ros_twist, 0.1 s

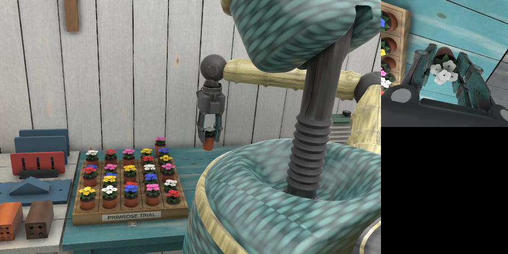R 675 -364 998, 0 0 -100, -43 -90 0, 38. Base. Camera -198 382 1475, 74 -56 -37, -59 -81 5

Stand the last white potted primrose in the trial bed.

twist: {linear: {x: 0.067, y: 0.207, z: 0.042}, angular: {x: 0.00, y: 0.01, z: -0.04}}
gripper: {position: 0.035}
cmd_vel: {linear: {x: 0.000, y: 0.000}, angular: {z: 0.00}}
